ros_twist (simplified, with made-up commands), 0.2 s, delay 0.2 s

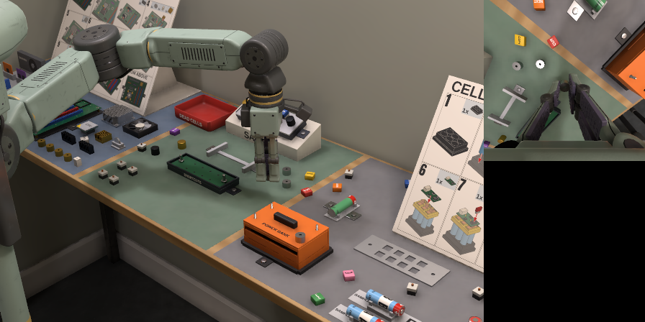R 587 -378 68, 0 0 -100, -95 -31 0, 15. Base. Camera -648 -953 856, 78 40 -49, 43 -90 -5

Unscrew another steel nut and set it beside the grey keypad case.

twist: {linear: {x: 0.028, y: 0.031, z: -0.090}, angular: {x: -0.01, y: 0.03, z: -1.02}}
gripper: {position: 0.008}
cmd_vel: {linear: {x: 0.000, y: 0.000}, angular: {z: 0.00}}
